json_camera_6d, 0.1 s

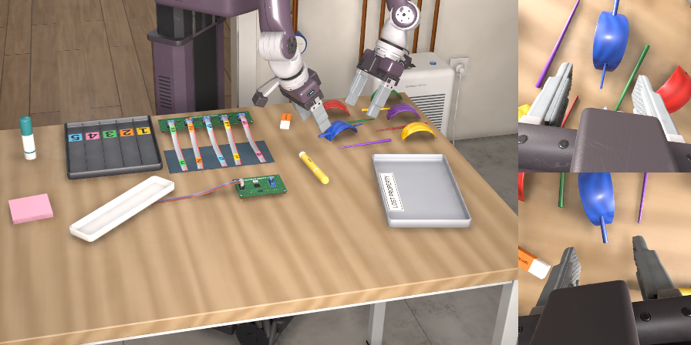R 123 -119 1822, 38 63 67, 55 43 -72, 59. L 237 -154 1888, -41 89 20, -56 -42 71, 67. Camera 879, 1 -86 -50
{"right": {"position": [0.123, -0.119, 1.822], "rotation": [0.743, -0.644, 0.182, 0.548, 0.431, -0.717], "gripper": 0.059}, "left": {"position": [0.237, -0.154, 1.888], "rotation": [-0.717, -0.185, -0.672, -0.560, -0.421, 0.714], "gripper": 0.067}}

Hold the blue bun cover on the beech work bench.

{"right": {"position": [0.123, -0.119, 1.822], "rotation": [0.743, -0.644, 0.181, 0.548, 0.431, -0.717], "gripper": 0.059}, "left": {"position": [0.235, -0.152, 1.887], "rotation": [-0.717, -0.185, -0.672, -0.560, -0.422, 0.713], "gripper": 0.067}}
